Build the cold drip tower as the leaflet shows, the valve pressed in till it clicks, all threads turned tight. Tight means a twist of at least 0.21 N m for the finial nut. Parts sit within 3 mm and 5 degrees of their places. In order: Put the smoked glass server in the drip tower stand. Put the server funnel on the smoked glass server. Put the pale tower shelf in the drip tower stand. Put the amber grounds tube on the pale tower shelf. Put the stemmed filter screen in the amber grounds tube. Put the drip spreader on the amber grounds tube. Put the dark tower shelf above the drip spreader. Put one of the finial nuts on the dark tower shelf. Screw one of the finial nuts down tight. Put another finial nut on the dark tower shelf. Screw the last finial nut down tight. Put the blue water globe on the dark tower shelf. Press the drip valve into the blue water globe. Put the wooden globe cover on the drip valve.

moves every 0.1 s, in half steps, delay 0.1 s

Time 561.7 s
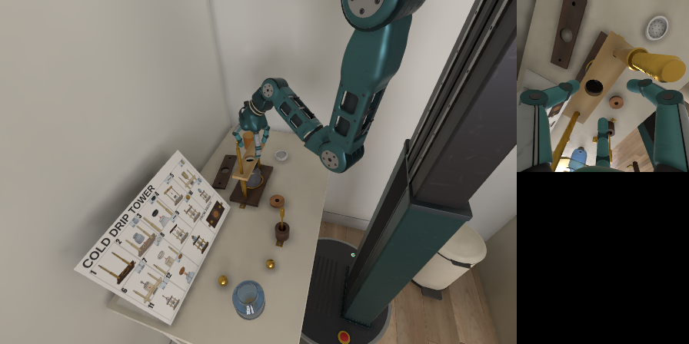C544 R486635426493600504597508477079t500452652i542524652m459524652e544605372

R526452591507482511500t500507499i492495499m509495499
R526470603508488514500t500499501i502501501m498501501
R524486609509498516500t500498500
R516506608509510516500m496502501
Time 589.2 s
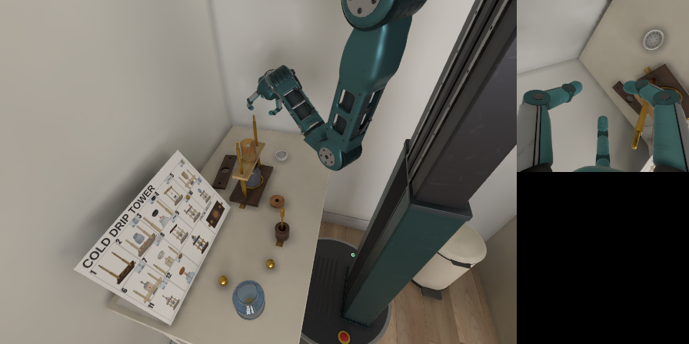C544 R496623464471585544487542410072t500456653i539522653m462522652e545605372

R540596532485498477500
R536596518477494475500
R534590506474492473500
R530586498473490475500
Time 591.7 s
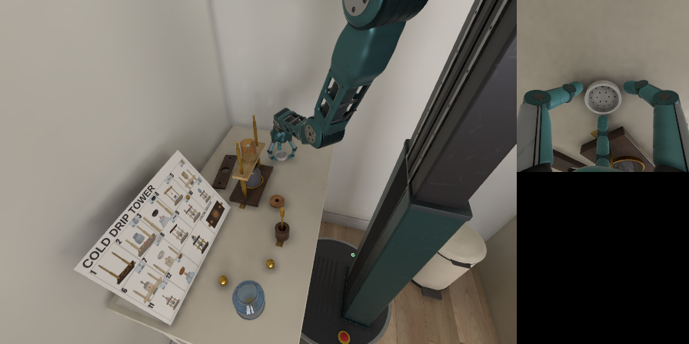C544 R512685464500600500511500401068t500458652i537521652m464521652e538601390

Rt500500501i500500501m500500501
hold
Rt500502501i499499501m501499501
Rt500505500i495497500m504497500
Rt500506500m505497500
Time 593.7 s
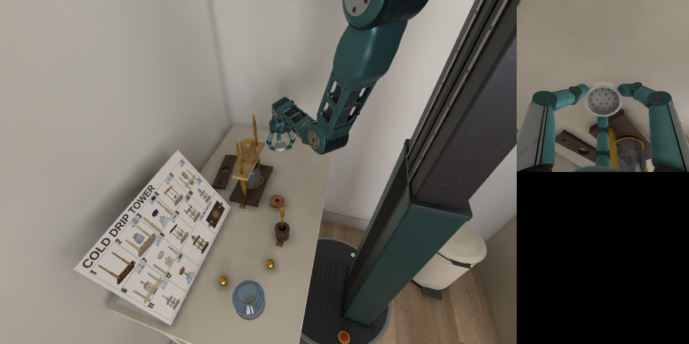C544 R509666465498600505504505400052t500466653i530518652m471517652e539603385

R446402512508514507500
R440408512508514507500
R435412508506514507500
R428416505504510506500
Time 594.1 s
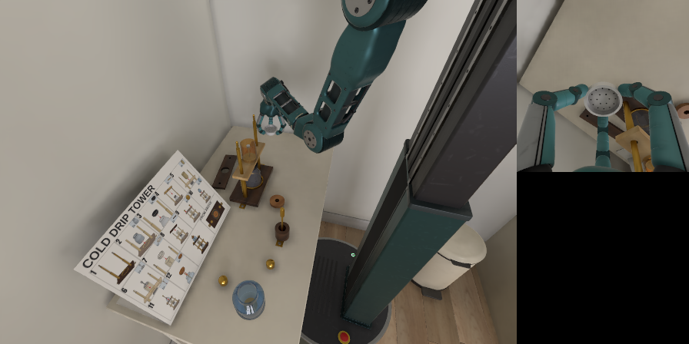C544 R498646467494599512493511401052t500466653i530518652m471517652e534601388

R423420501502506505500
R419426496500502504500
R416430486499500504500
R416436473497496501500
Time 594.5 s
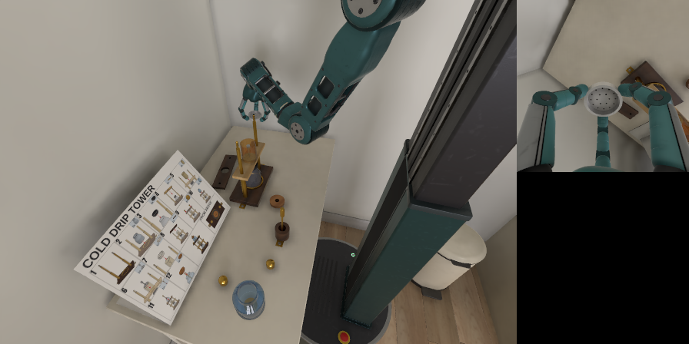C544 R481630467491599514488513402052t500466653i530518652m471517652e523597395

R417442459496492499500
R431456434494488498500
R451468414495484496500
R481484401494482493500
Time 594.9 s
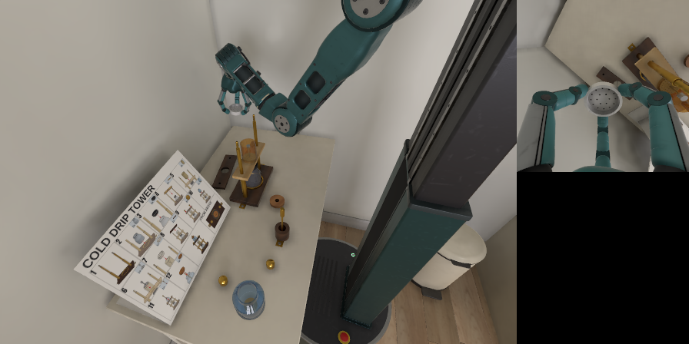C544 R465619456491599511495510401052t500466653i530518652m471517652e514594394

R508496396492482493500
R533506399490480492500
R547512407492480493500
R554518424492482493500
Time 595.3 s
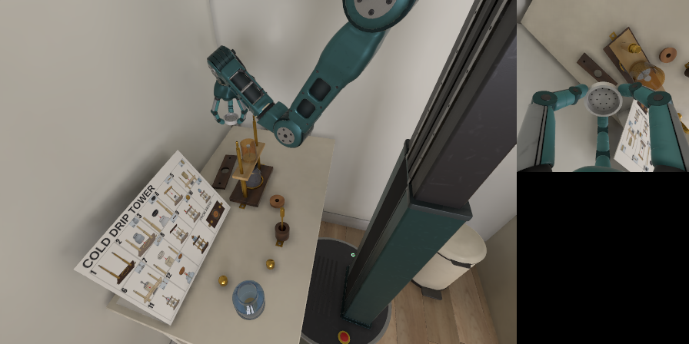C544 R468618435495600505509506401052t500466653i530518652m471517652e520599384

R552520440494484493500
R545526459494488493500
R533530474496492494500
R517532489497496497500
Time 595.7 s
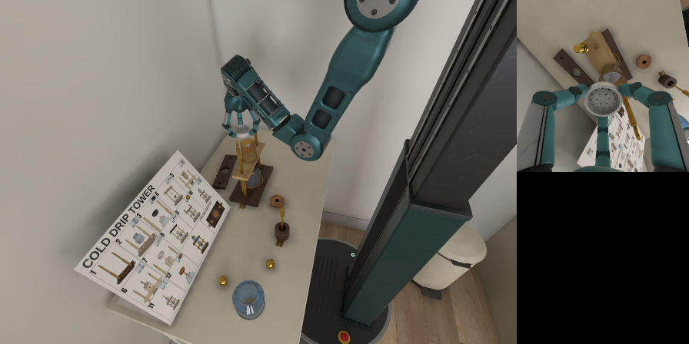C544 R478623423499600501519501402052t500466653i530518652m471517652e530603377

R506532496
R502520501498498499500i486490495
Ri486490495
R500500500i486490495
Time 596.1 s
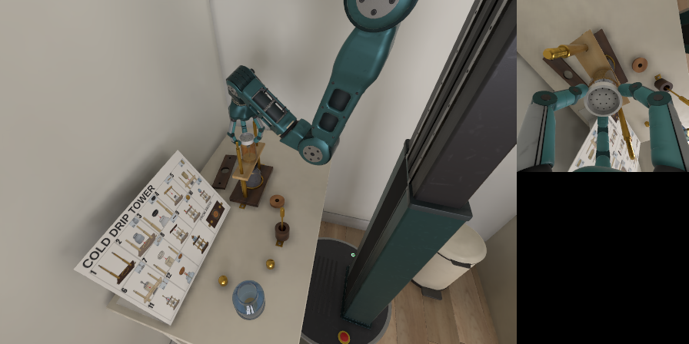C544 R479628422500600500521500402052t500466653i530518652m471517652e532603376

Ri486490495
Ri486490495m514493495
R500504500502500501500i486490495
R503508499504500501500i486490495
R503510499i486490495
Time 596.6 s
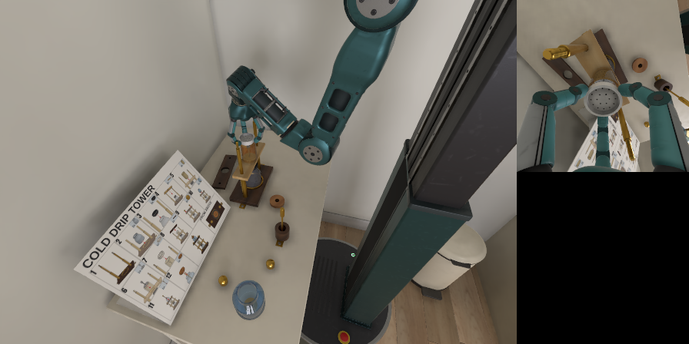C544 R479629422500600501521501402052t500466653i530518652m471517652e533603375

R503510499i486490495
R500510500i486490495m514493495
R500510500i486490495m514493495
R500508500i486490495m514493495
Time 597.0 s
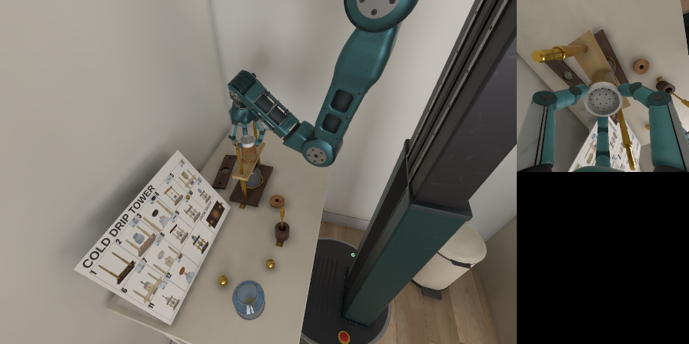C544 R480631422500600501521501402052t500466653i530518652m471517652e535604375

R500508500i486490495m514493495
Ri486490495m514493495
R500504500i486490495m514493495
Ri486490495
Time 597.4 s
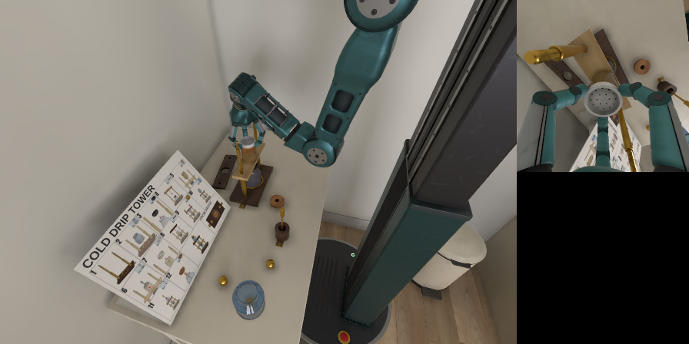C544 R480632422499600501521502402052t500466653i530518652m471517652e535604374

Ri486490495m514493495
R500500500i486490495m514493495
Ri486490495m513493495
Ri486490495m513493495
Ri486490495
Ri486490495
Ri486490495
Rt500506498i493495498m507496498
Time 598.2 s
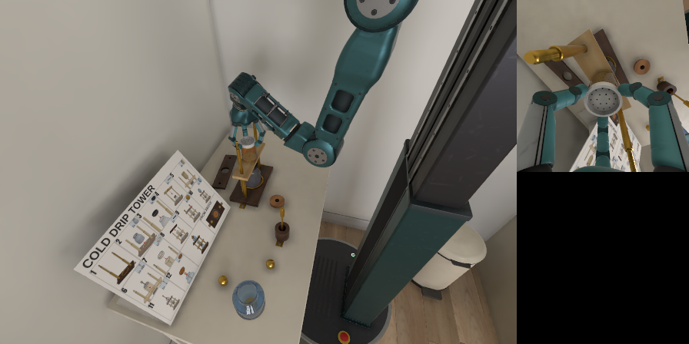C544 R480632422500600501521501402055t500464653i532518653m470518652e535604375

R500502500t500499500i499500500m501500500
Ri501500500m499500500
Rt500499500i501501500m499501500
R500492500t500498500i502501500m498501500
R500480500t500497500i502501500m498501500
R497466501503500503500t500491500i507504500m493504500
R497456503506500507500m493504500
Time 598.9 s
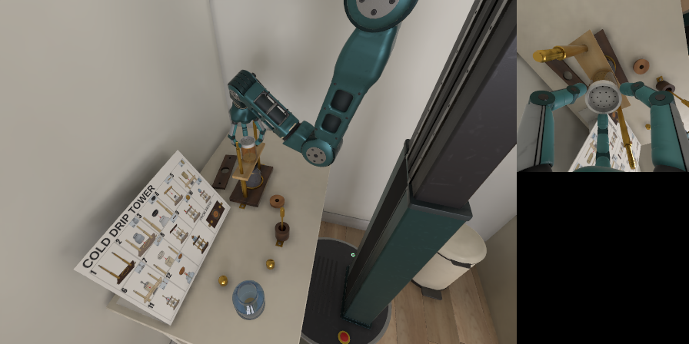C544 R479628422499600502521502402062t500461653i534520653m467519652e534604375

R492450505509498510500t500497500i503502500m496502500
R486448510513496516500t500495500i505503500m494503500
R479446516518496521500t500490500i509505500m491505500
R475446521519496524500t500488500i510506500m489506500
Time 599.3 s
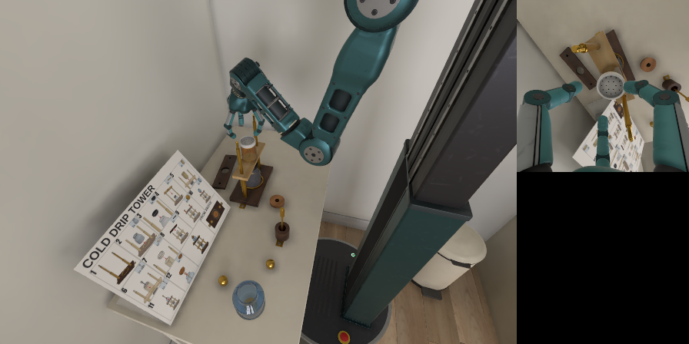C544 R476617424488599512522514403078t500452653i541524653m460523652e533603375

R470446523520498527500
R468448524520502527500
R470452523518504526500i502501500
R470454523515504523500
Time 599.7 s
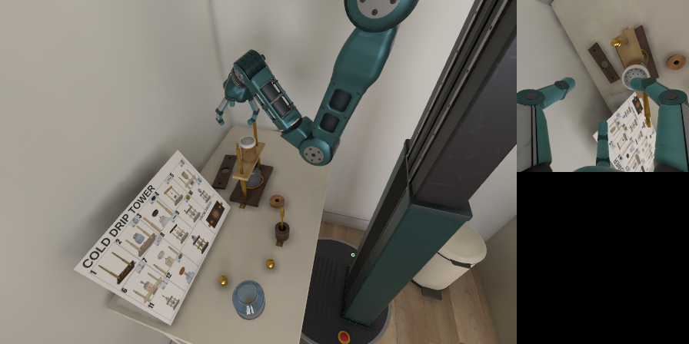C544 R469606430470592525517531407095t500444653i548528653m452528652e532603375

R473456522509504516500
R475456523505502508500
R481468517
R491484507
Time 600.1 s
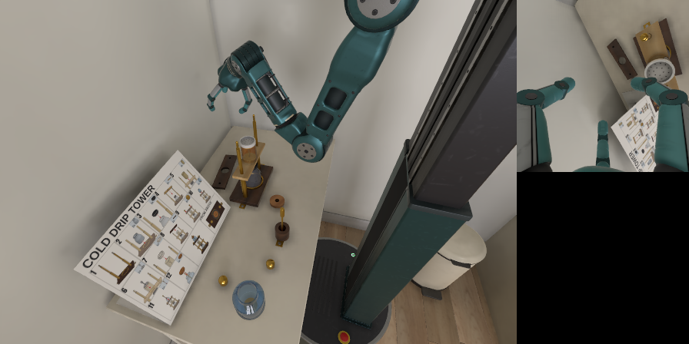C544 R464597434464588530513537408095t500444653i548528653m452528652e527602379

hold
hold
hold
hold
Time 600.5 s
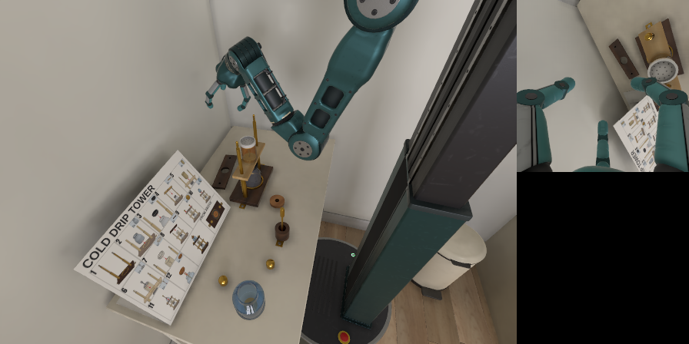C544 R464597434464588530513537408095t500444653i548528653m452528652e526601379

B498500496
B495500488
B491500479
R504498501 B487500472
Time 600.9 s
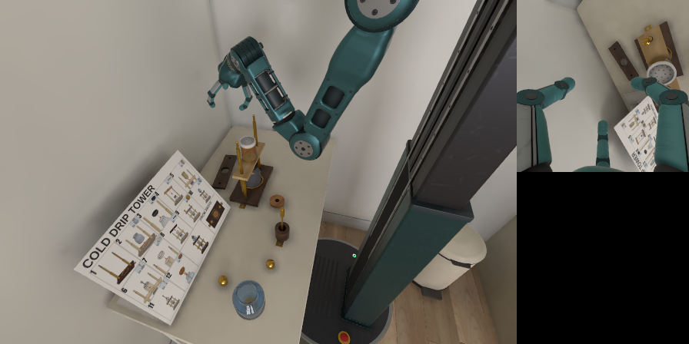C544 R468597437465588531510537408095t500444653i548528653m452528652e528601380

B483500464
B480501457
R503500499 B477501449
B475501444
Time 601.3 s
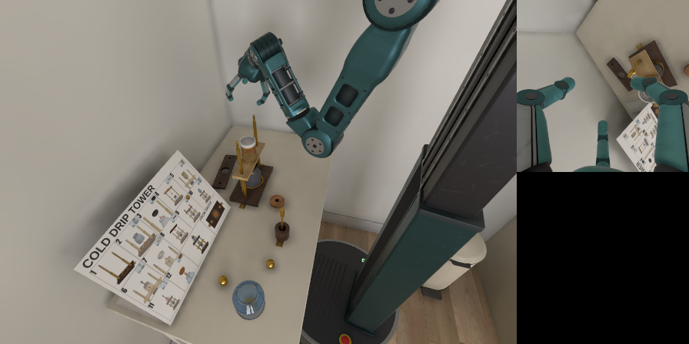C544 R486597446469588535498537407095t500444653i548528653m452528652e539601381

B472501438
R502500501 B469502431
B467502425
R503498499 B466502422
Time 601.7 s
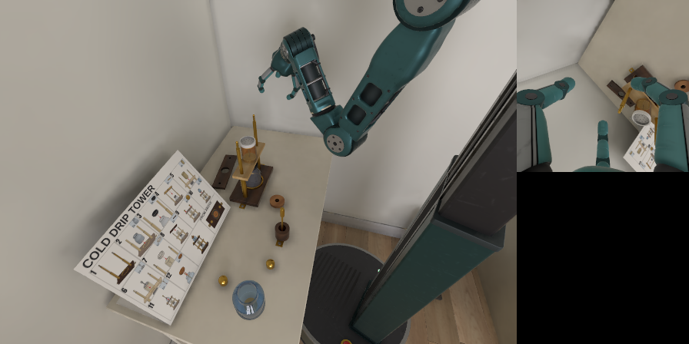C544 R517597455477588541480537409095t500444653i548528653m452528652e555601381

B464503419
B463503416
B463503416
B463503416
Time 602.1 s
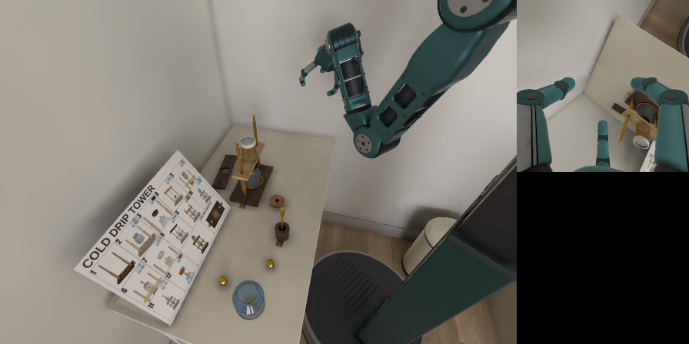C544 R555597457487588545459537417095t500444653i548528653m452528652e574601376

B463503416
B463503417
B465503420
B466503423
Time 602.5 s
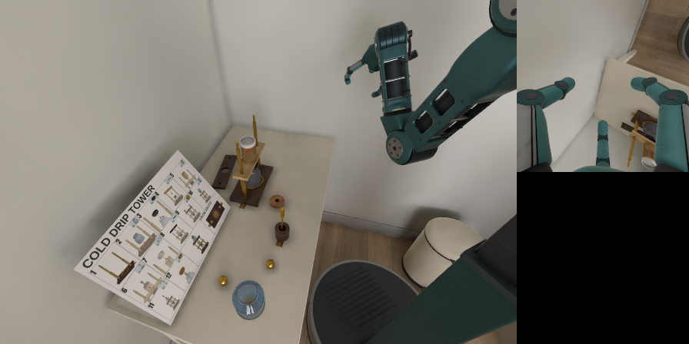C544 R593597450498588547439537429095t500444653i548528653m452528652e592601367

B468503427
B470503432
B472502438
B475502445
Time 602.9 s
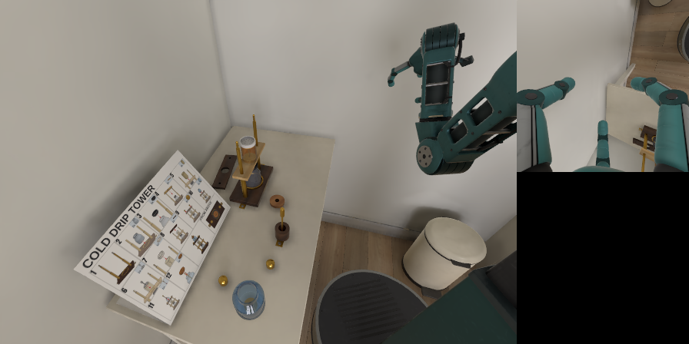C544 R623597436508588546426537443095t500444653i548528653m452528652e604601355

B478502451
B481502457
R497502501 B485501466
B489501474
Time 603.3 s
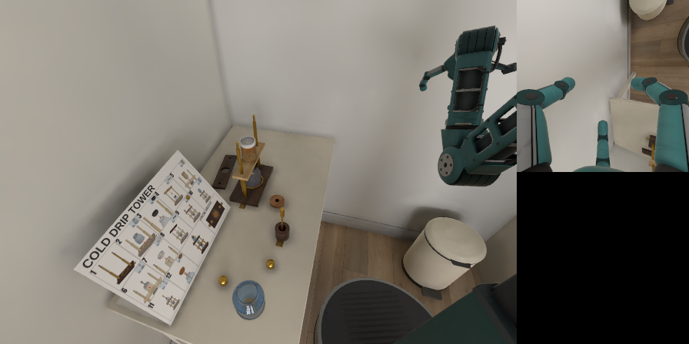C544 R639597425514588545420537453095t500444653i549528653m452528652e611601347

R497500503 B492501481
B496501488
B500501497
B505501505
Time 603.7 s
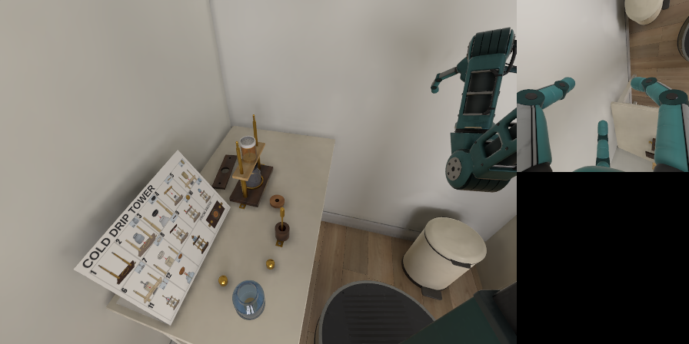C544 R643597422516588545418537456095t500444653i549528653m452528652e612601345

R499502504 B510501514
R499502504 B516501521
B522501529
R499502504 B527501535
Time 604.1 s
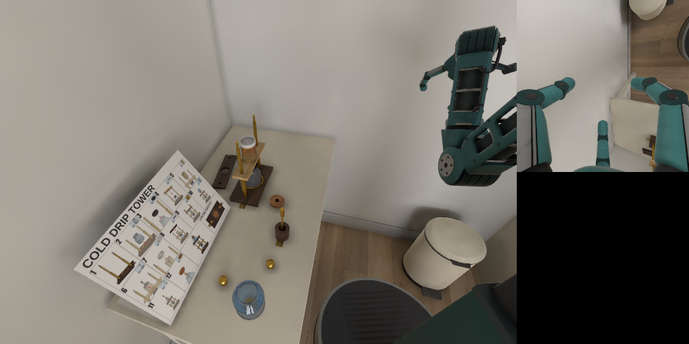C544 R633597430512588546422537450095t500444653i549528653m452528652e608601351

B531502542
B535502550
R497500501 B540502557
B543503562
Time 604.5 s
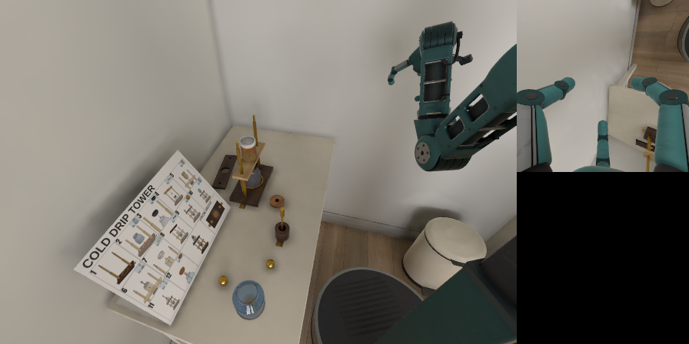C544 R611597447505588547431537438095t500444653i549528653m452528652e599601365

B546503569
B548503572
R496500499 B551503576
B552504580
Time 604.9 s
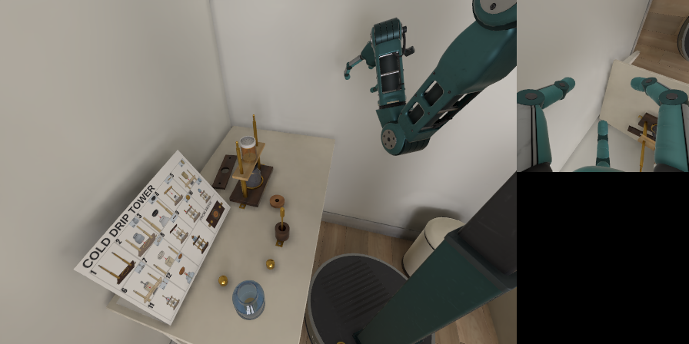C544 R576597465494588547446537424095t500444653i549528653m452528652e583601382

B553504582
B553504581
B553504581
B552504581
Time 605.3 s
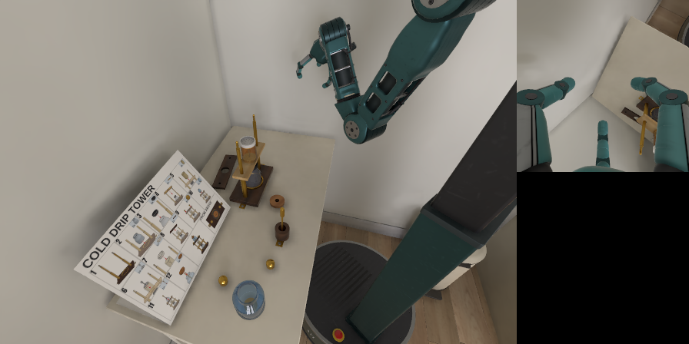C544 R533597475483588544466537413095t500444653i549528653m452528652e561601396

B551504579
B549504575
B546503571
B543503566
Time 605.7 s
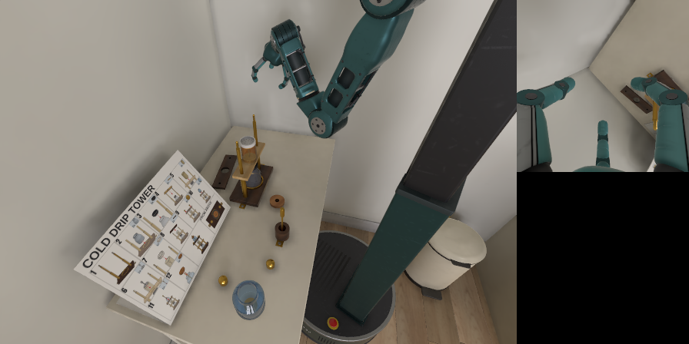C544 R493597474474588539487537408095t500444653i549528653m452528652e538601403

R503498499 B540503561
B536502554
B531502546
B526501539
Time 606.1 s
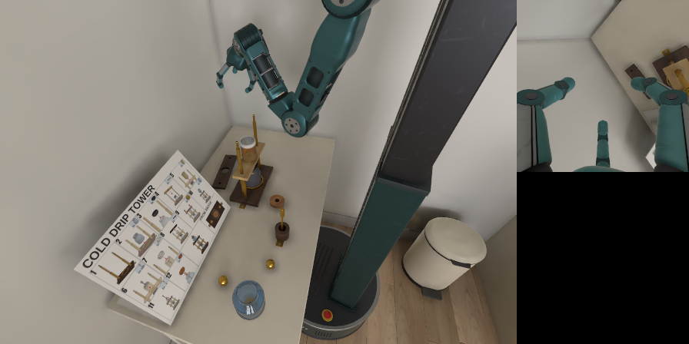C544 R463597467467588534504537407095t500444653i549528653m452528652e520601405

B521501531
R504498500 B516501523
B511501517
R504498501 B506500509
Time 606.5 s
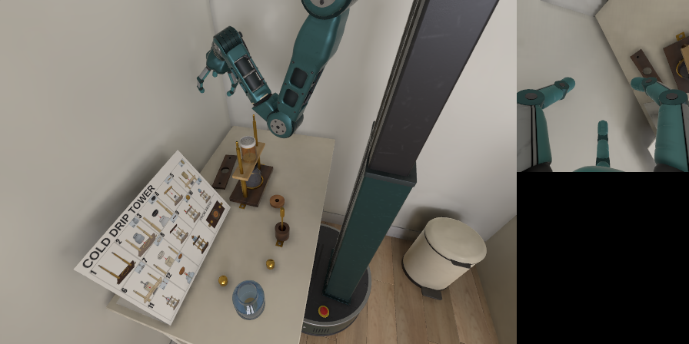C544 R450597463465588531511537408095t500444653i549528653m452528652e511601406

hold
hold
hold
hold
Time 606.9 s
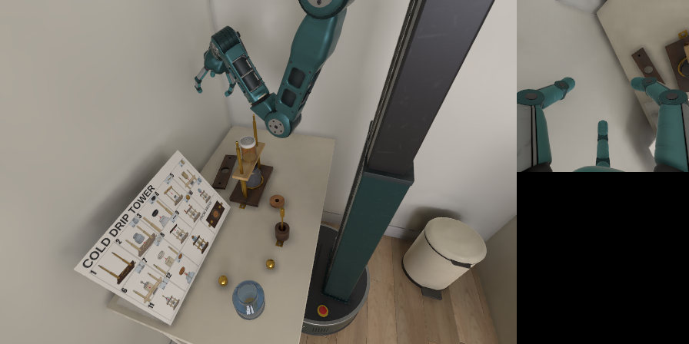C544 R450597463464588531511537408095t500444653i549528653m452528652e511601406

hold
hold
hold
hold
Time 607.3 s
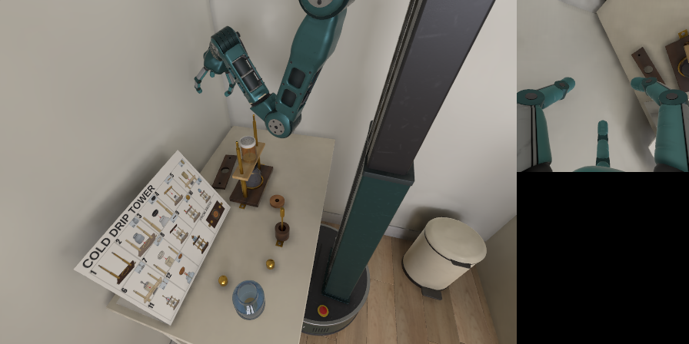C544 R450597462464588531511537408095t500444653i549528653m452528652e511601406

R500502500
R495518496
R490538492
R493556489497506501500
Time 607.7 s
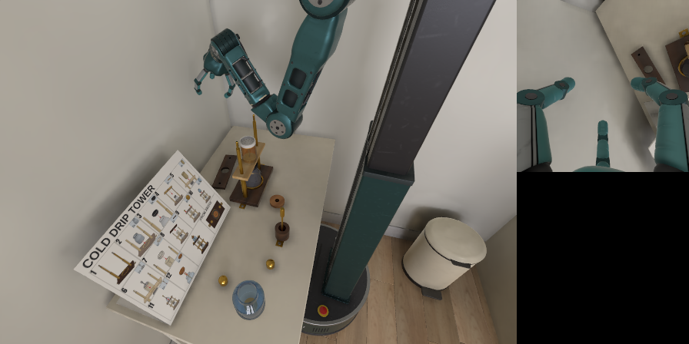C544 R449601461465588531511537408095t500444653i549528653m452528652e513602404

R500568489494512504500
R507582488491520507500
R511594487488526509500
R511596487485530507500
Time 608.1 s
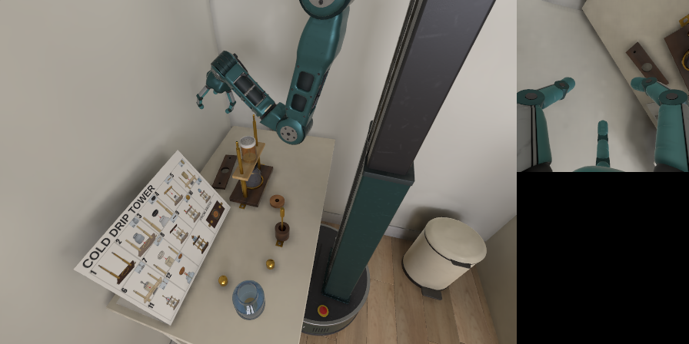C544 R450617459465589530497531405095t500444653i549528653m452528652e521604399

R509594488482530504500
R508588490480532501500
R505584493480532497500
R504578495479530494500
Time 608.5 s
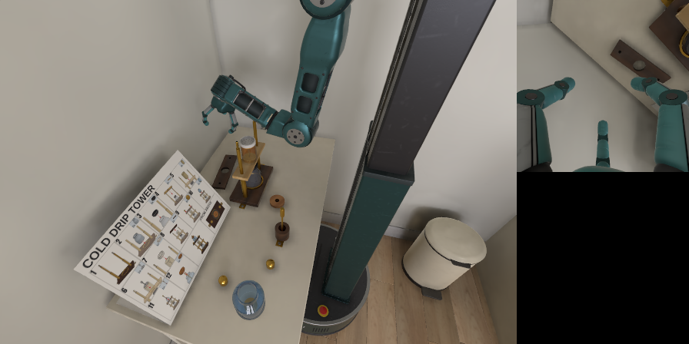C544 R452637457470592525475518405095t500444653i549528653m452528652e522604398

R501574496479528492500
R501572496478528490500
R501570498478528485500
R500568500478526484500
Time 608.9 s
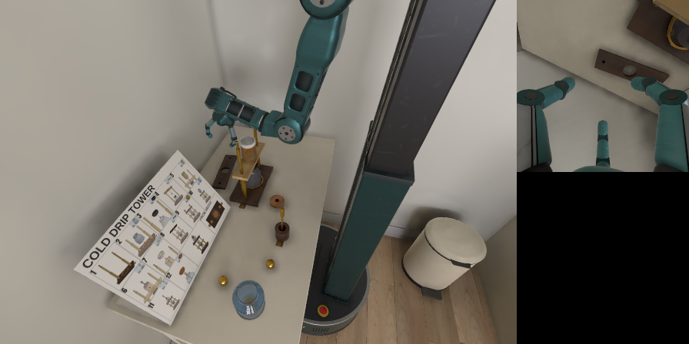C544 R452652456481597515456506410095t500444653i549528653m452528652e514603402

R500568500480524484500
R500564500484522486500
R500558500486518486500
R500548500490514488500
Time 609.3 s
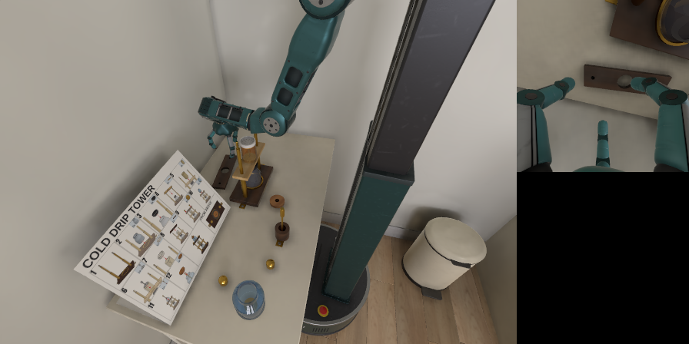C544 R453666455494600505442500418095t500444653i549528653m452528652e504599408

R500540500493510491500
R500534500494508493500
R500530500496506494500
R500518500
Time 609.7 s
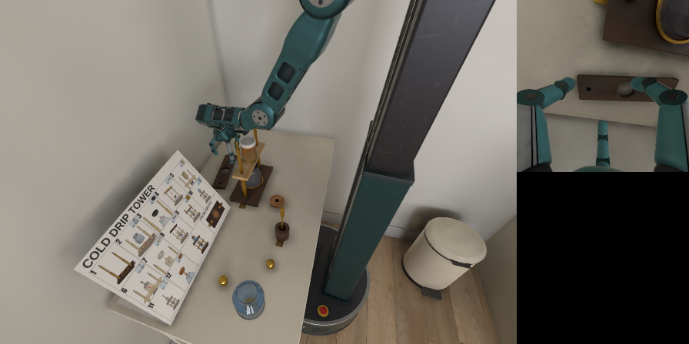C544 R453674455500600500437500422095t500444653i549528653m452528652e497595412

hold
hold
hold
R502516501500502500500
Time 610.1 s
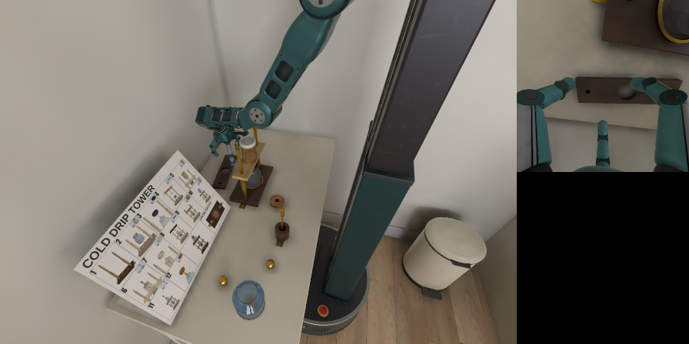C544 R453675455500600500437500422095t500444653i549528653m452528652e497595412

R503530503498504499500
R503538503
R501536503
R500530500
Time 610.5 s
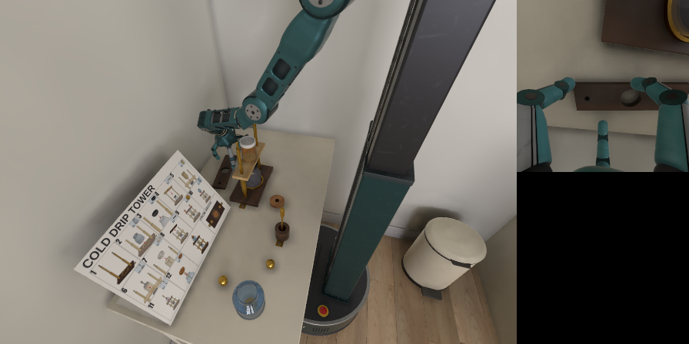C544 R453682456500600499436500423095t500444653i549528653m452528652e493592415

R500522500t500502500i498499500m502499500
R500518500t500504500i494497500m506497500
R500514500t500502500i498499500m501499500
R500508500t500505500i493496500m507496500
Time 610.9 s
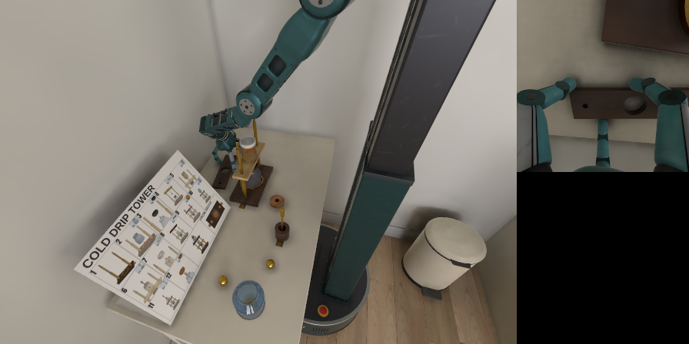C544 R453686456500600499436500423088t500447653i545526653m455526652e489589417

Rt500499500i501501500m498501500
R500502500i502501500
Rt500502500i498499500m502499500
Rt500505500i496498500m504497500
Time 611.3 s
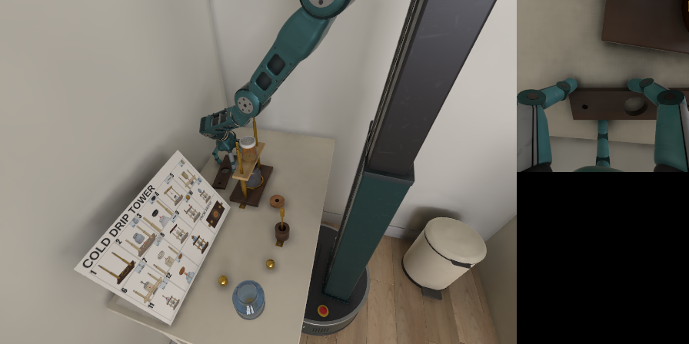C544 R453686456500600499436499423088t500447653i545526653m455526652e488589417

hold
Rt500505500
Rt500505500i496498500m504498500
Rt500505500i496497500m500500501
Rt500500499
Ri496497500
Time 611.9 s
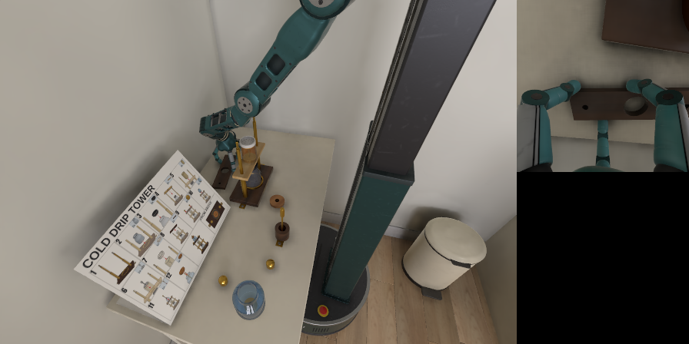C544 R453686456500600499436500423079t500454653i542524653m458524652e488589417

Ri496497500
Rt500499500
hold
Ri496497500
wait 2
Rt500504500i495497499m505497499
Rt500511499i486492497m514492498
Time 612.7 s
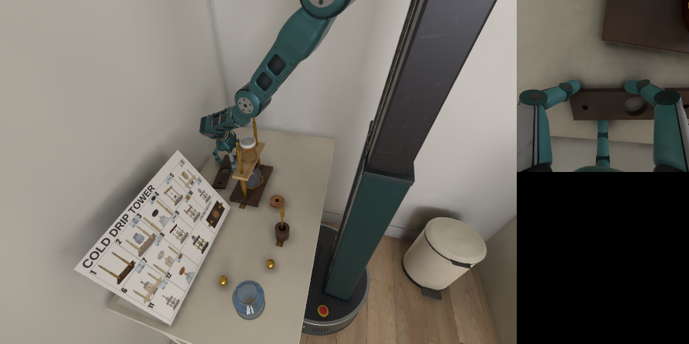C544 R453686456500600499436499423079t500452652i540523653m458524653e488589417

Rt500518496i477487493m523487494
Rt500517496i477487493m525485493
Ri481489494m525486494
hold
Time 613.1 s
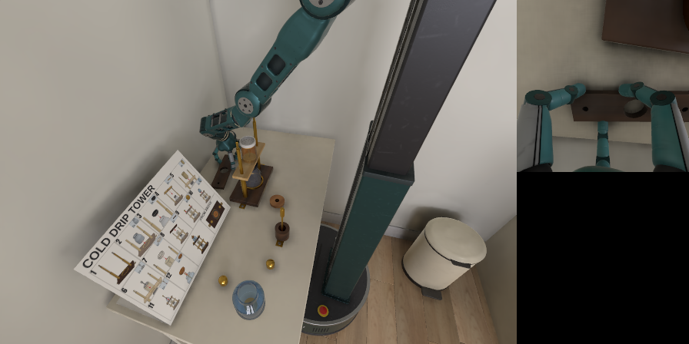C544 R453686456500600500436499423065t500462651i530517650m456525652e488589417

Rt500509498i487493496
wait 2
R500480500500500500500
R500456500
R504434501
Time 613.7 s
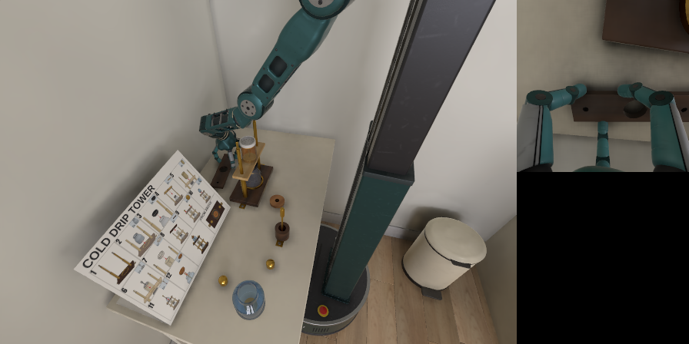C544 R453682456499600500436500423065t500463651i530517650m456526652e493593414

R505422504
R510410508
R514400514500502500500
R520396520505502508500
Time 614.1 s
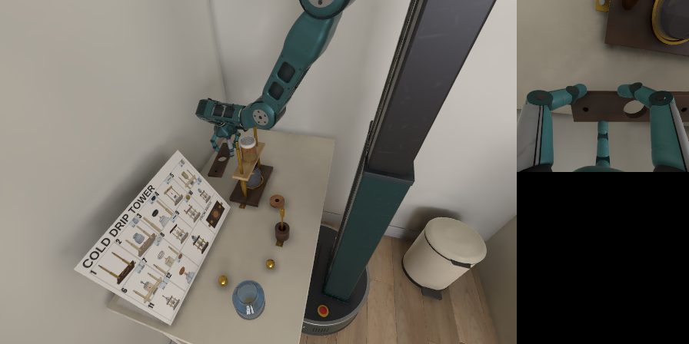C544 R455663458499600500435500424065t500463651i530517650m456526652e501597411

R528396523515504518500
R537398526525508526500
R542400530532510529500
R544404536535512532500
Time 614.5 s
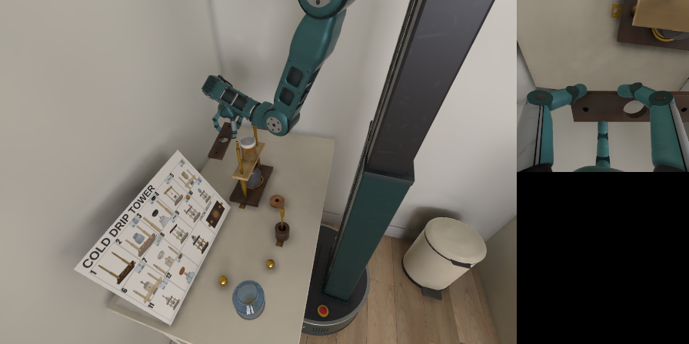C544 R461642464483597517432500427065t500463651i530517650m456526652e513602406

R548408539539516533500
R550412544543520533500
R552416545544522531500
R554422545541522528500
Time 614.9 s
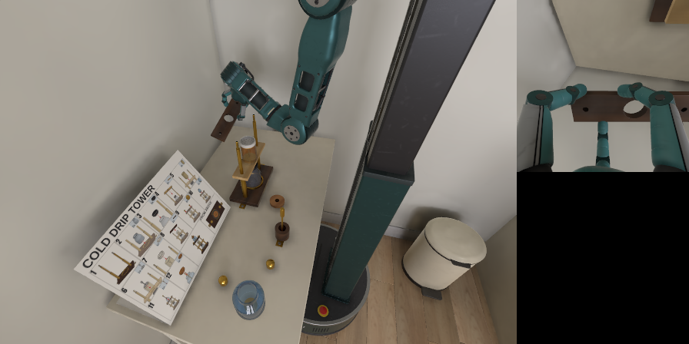C544 R471623473466581547423504437065t500463651i530517650m456526652e525605398

R554428545538520525500
R549438539533518521500
R546448532526514516500
R537456516517510511500
